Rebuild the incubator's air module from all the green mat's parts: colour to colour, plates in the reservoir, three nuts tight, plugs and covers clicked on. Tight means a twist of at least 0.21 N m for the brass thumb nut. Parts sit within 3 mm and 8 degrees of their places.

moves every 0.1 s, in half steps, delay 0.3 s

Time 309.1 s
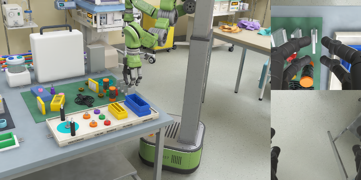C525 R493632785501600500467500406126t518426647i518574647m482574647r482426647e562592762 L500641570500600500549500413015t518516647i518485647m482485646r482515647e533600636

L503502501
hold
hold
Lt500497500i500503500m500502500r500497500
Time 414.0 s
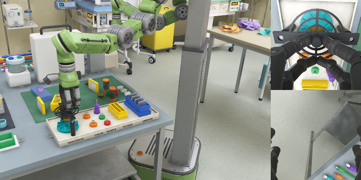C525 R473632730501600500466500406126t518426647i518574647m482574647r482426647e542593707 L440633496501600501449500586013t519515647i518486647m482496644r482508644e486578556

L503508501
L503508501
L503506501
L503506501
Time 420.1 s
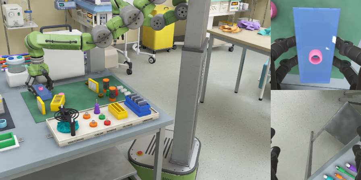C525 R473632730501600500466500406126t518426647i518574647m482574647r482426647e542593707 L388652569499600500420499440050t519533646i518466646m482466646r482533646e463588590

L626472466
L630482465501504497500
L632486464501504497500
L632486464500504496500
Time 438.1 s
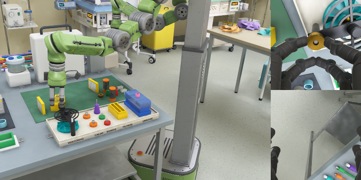C525 R473632730501600500466500406126t518426647i518574647m482574647r482426647e542594707 L424637506492600499510500401019t518517646i518482646m482495642r482505642e482585562

L514500514500616500500
L517500511500618500500
L518500508498618501500
L519500506498616501500
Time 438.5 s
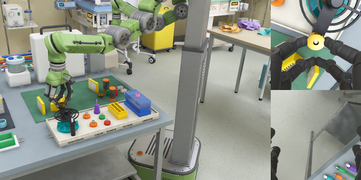C525 R473632730501600500466500406126t518426647i518574647m482574647r482426647e542594707 L425637510494600505430499429019t518518646i518482646m482495642r482505642e483581563

L520498501500616500500
L518500497500616500500
L517500494500616500500
L516498492498618501500
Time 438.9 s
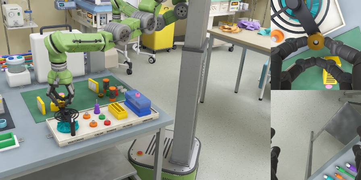C525 R473632730501600500466500406126t518426647i518574647m482574647r482426647e542594707 L429637511499600508400499509019t518517646i518482646m482495642r482505642e483577562

L512498491498610501500
L509498495500568500500
L504498499
hold
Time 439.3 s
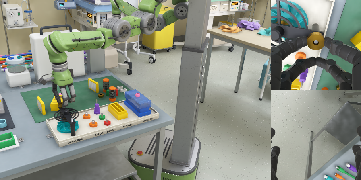C525 R473632730501600500466500406126t518426647i518574647m482574647r482426647e542594707 L432637510505600505444499583019t518517646i518482646m482495642r482505642e482573562

L503498503500500500500
hold
Lt500482492i500527488m500515492r500484491
L501498502499496498500t500494498i500510497m500506498r500494498
L501498502499488496500t500501500i500499500m500499500r500501500
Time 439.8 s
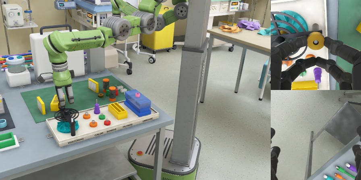C525 R473632730501600500466500406126t518426647i518574647m482574647r482426647e542594707 L433637509506600504462499592019t518517646i518482646m482495642r482505642e482571562

L500494504499470496500t500501500i500499500m500499500r500501500
L498492507499448498500t500501500i500499500m500499500r500501500
L495490508500422500500t500502500i500499500m500498500r500502500
L491488510499400503500
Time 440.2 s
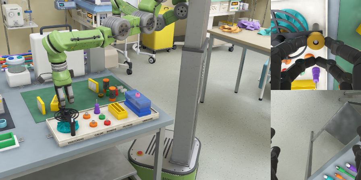C525 R473632730501600500466500406126t518426647i518574647m482574647r482426647e542594707 L432637509508600504455500589023t519519646i518480646m482493642r482507643e482571562

L491490510499392503500
L490496508500392500500t500499500m500496501r500504501
L488498502500392500500t500499500m500491502r500509502
L487498499500390500500t500500501m500490503r500510503
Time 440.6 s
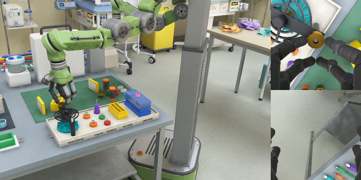C525 R473632730501600500466500406126t518426647i518574647m482574647r482426647e542594707 L430635511504600507411500545027t518521646i518478646m482492642r482509643e482573562

L488498496501390502500t500501500
L489498493501392502500
L493498492500392500500m500497501r500502501
L494496489500390500500r500502501
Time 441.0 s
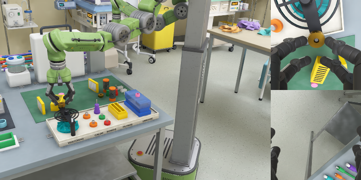C525 R473632730501600500466500406126t518426647i518574647m482574647r482426647e542594707 L427635511497600508406500465027t518521647i518478646m482483645r482517645e482578562

L495496487500390500500m500498501r500502501
L497498486500390500500r500502500
L501498487498392501500m500498500r500502500
L506498487498392501500m500499500
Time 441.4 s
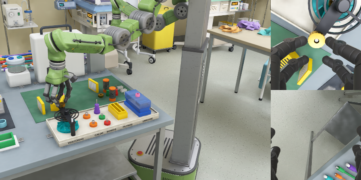C525 R473632730501600500466500406126t518426647i518574647m482574647r482426647e542594707 L425635509492600503463500407027t518522646i518478646m482480646r482520646e482582562

L508498488500390500500
L511498490500390500500
L514498491500392500500
L515498494501392502500
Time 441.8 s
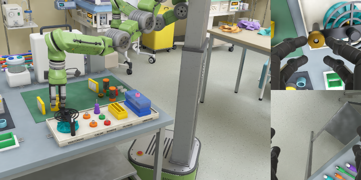C525 R473632730501600500466500406126t518426647i518574647m482574647r482426647e542594707 L425635505492600496543500410027t518522646i518478646m482479646r482522646e482585563

L516496496499392503500
L516498498500392500500
L518498502500390500500
L517498505500390500500
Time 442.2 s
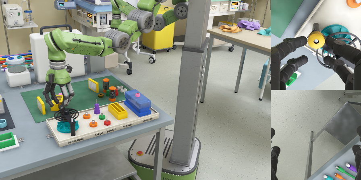C525 R473632730501600500466500406126t518426647i518574647m482574647r482426647e542594707 L427635503497600492596500471027t518522646i518478646m482479646r482522646e482586563

L516502509500392500500
L514504510500392500500
L511508513500392500500
L509506514500398500500
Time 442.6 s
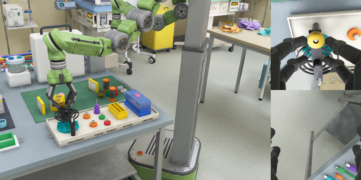C525 R473632730501600500466500406126t518426647i518574647m482574647r482426647e542594707 L431635503505600493586500551027t518522646i518478646m482479646r482522646e481586562

L506502511500436500500
L506500504500478500500
hold
hold
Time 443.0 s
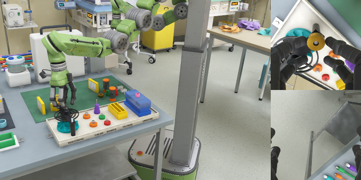C525 R473632730501600500466500406126t518426647i518574647m482574647r482426647e542594707 L433637506509600498527500596028t518522646i518478646m482479646r482522646e481587562

hold
hold
L503496501
hold
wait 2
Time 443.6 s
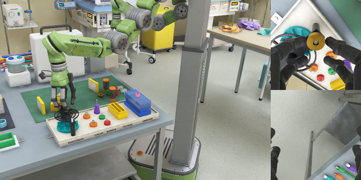C525 R473632730501600500466500406126t518426647i518574647m482574647r482426647e542594707 L433637506509600498523500597028t518522646i518478646m482479646r482522646e481587562

L503496501499504503500t500496500i500504500m500504500r500496500
L503496501499510503500
L502498499500530500500t500496500i500504500r500496500
L498498494500554500500t499500500i500501500m500500501r500499500
L495498491500578500500t500484493i500525489m500522490r500477490
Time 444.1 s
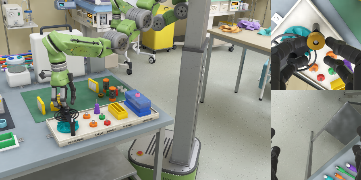C525 R473632730501600500466500406126t518426647i518574647m482574647r482426647e542594707 L433637506508600498524500597027t518521646i518479646m482479646r482521646e481587562

L495498491500598500500t500469483i500545472m500542473r500458473
L491496493500608500500t500461474i500553458m500548460r500452461
L490496495498610501500t500464477i500550462m500535472r500465472
L489496498498608501500t500465479i500549465m500534475r500467476
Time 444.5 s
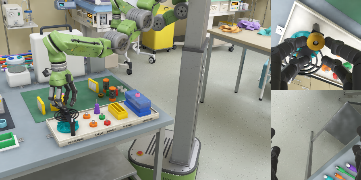C525 R473632730501600500466500406126t518426647i518574647m482574647r482426647e542594707 L432637505507600495559500581022t518518646i518481647m482485646r482515645e481587562

L487494500500608500500t500467481i500548468m500532478r500469478
L487496505500610500500i500547469m500531479r500469479
L488496507500610500500t500468482i500546470m500530479r500470479
L489496510500608500500t501469483i500544472m500529480r500471481
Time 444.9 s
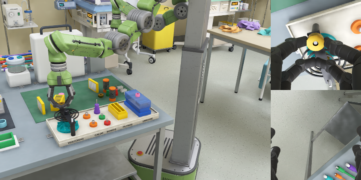C525 R473632730501600500466500406126t518426647i518574647m482574647r482426647e542594707 L429637503501600491599500512018t518516645i518482646m482495640r482504640e482588563

L492496514500608500500t501470484i500543473m500528481r500473482
L493496515500608500500t500471485i500542475m500527483r500473483
L496496518500610500500i500541475m500526483r500474483
L501496519500610500500t500472486i500541476r500475484
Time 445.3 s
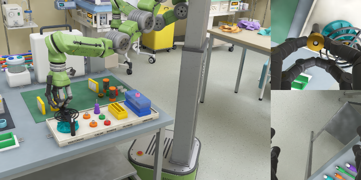C525 R473632730501600500466500406126t518426647i518574647m482574647r482426647e542594707 L426637504494600493576500434019t518517645i518482646m482495641r482505641e483587563

L503496518500608500500i500539477m500525484
L507496519500608500500t500473486i500539478m500524485r500476485
L511496517500608500500i500538479r500477486
L514496514500608500500t499473487i500537479m500523486r500478486
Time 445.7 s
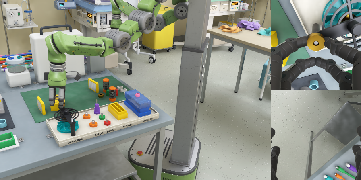C525 R473632730501600500466500406126t518426647i518574647m482574647r482426647e542594707 L424637507491600500502500400019t518517646i518482646m482495641r482505641e483585563

L516496513500608500500t500474487i500536480r500478487
L517498511497610499500m500522487
L518498508497608499500
L518496504500608500500
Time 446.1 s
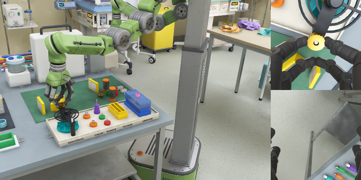C525 R473632730501600500466500406126t518426647i518574647m482574647r482426647e542594707 L426637510493600506428500430019t519517646i518482646m482495641r482505641e483582562

L517496500500608500500
L518496497499610498500t499475488i500535481r500479488
L518496496499610498500
L514498493500608500500
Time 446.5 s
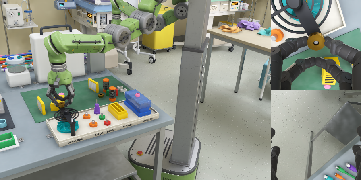C525 R473632730501600500466500406126t518426647i518574647m482574647r482426647e542594707 L429637511500600508400499506019t519517646i518482646m482495642r482505641e482579562

L512498491498602501500m500521488
L509496495498564501500
L504496500500522500500i500535482r500480488
Lt500476489i500534482m500520488
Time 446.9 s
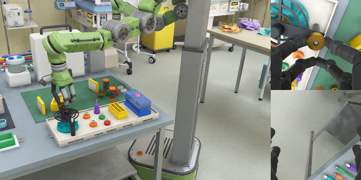C525 R473632730501600500466500406126t518426647i518574647m482574647r482426647e542594707 L432637510506600506437500577019t518517646i518482646m482495642r482505642e482574562

Lr500481489
Lt500482492i500527488m500515492r500485492
L503496503500496500500t500494498i500510497m500506498r500495498
L503494503500488500500t500501500i500499500m500499500r500501500
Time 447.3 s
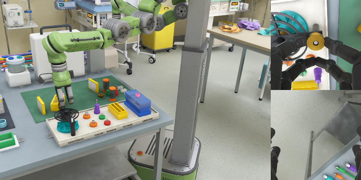C525 R473632730501600500466500406126t518426647i518574647m482574647r482426647e542594707 L433637509508600503461500592019t518517646i518482646m482495642r482505642e482573562

L502492506500468500500t500501500m500499500r500501500
L499490509500446500500t500502500i500499500m500498500r500501500
L495488510500420500500t500502500i500499500m500498500r500502500
L491488510500398500500t500502500i500498500
L490492508500390500500t500502499i500499499
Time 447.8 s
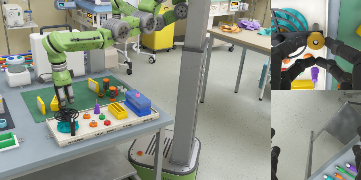C525 R473632730501600500466500406126t518426647i518574647m482574647r482426647e542594707 L432637509508600504451500587023t518519646i518480647m482493643r482507642e482573562

L488496507500390500500m500497500r500503500
L486498503501390502500t500499500i500501500m500491502r500509502
Re498502501 L487498499501390502500t500499501m500490503r500510503e503512501
L490498495500390500500t500500501m500491503r500510503
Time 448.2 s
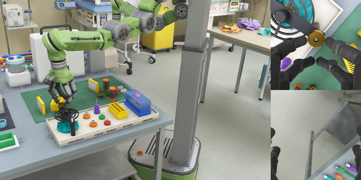C525 R473632730501600500466500406126t518426647i518574647m482574647r482426647e542594707 L430635511503600508406500534028t518522646i518478647m482491643r482509642e482576562

L492498495500388500500m500494502r500506502
L491498493500388500500i500499500
L493498488500390500500m500498501r500502501
L497498486500390500500
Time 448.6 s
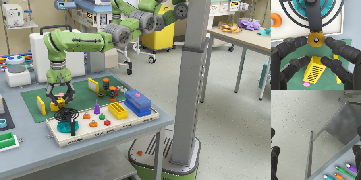C525 R473632730501600500466500406126t518426647i518574647m482574647r482426647e542594707 L427635511496600508412500453027t518521646i518478647m482482645r482518645e482579562

L500498487500388500500
L503498486498390501500m500499500
L505496485498390501500
L508496488501388502500
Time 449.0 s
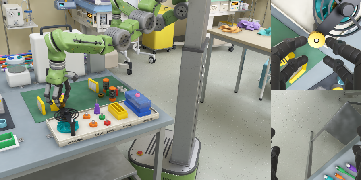C525 R473632730501600500466500406126t518426647i518574647m482574647r482426647e542594707 L425635508492600502476500403028t518522647i518478647m482479646r482521646e483583562

L511498490501388502500
L514498493500388500500
L515498494500390500500
L516498496500390500500
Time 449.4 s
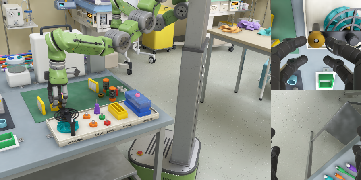C525 R473632730501600500466500406126t518426647i518574647m482574647r482426647e542594707 L425635505493600495557500418028t518522647i518478647m482478646r482521646e483586563

L517498500500390500500
L518500504501390502500
L517506506501388502500
L516506509500388500500
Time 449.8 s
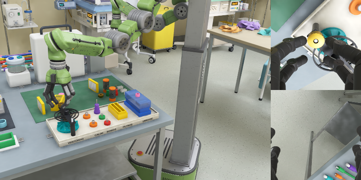C525 R473632730501600500466500406126t518426647i518574647m482574647r482426647e542594707 L428635503499600491599500488028t518522647i518478647m482478646r482521646e482587563

L512506510500398500500
L507504508500436500500
Li500501500
L503498503
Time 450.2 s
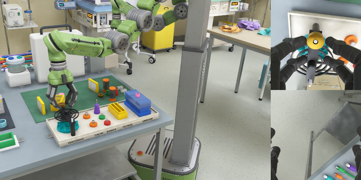C525 R473632730501600500466500406126t518426647i518574647m482574647r482426647e542594707 L432636504506600493575500566028t518522647i518478647m482478646r482521646e481587562

hold
Lt500497500i500503500m500503500r500498500
L502498499500504500500t500495500i500505500m500505500r500496500
L504498499500510500500i500501500r500496500
